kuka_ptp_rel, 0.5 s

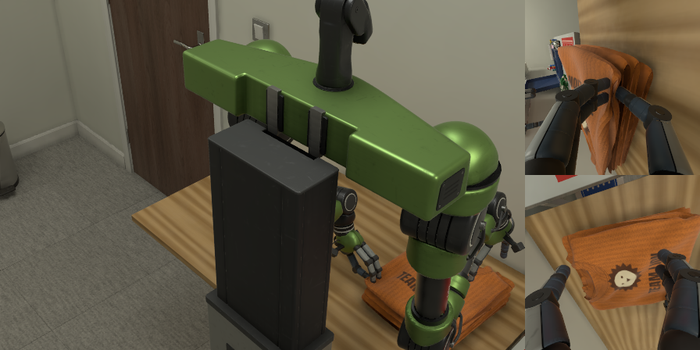R joints -14 5 115 -15 -82 -159, 527 -138 978, 0 1 -100, -99 17 0, 120, tips 0 -69 146, 12 68 147, -12 68 147. L joints 5 -11 104 15 -95 -97, 381 103 857, -4 -82 -57, 3 57 -82, 4, tips 0 11 146, 12 -10 148, -12 -10 148. Torso joints 695. Base. Camera -716 -625 2109, 56 60 -58, 73 -68 0

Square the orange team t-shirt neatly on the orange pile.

R: GRIP(119.5)
L: PTP_REL {A1 -0.51, A2 -1.33, A3 1.31, A4 0.01, A5 0.16, A6 0.48}
L: GRIP(0.0)
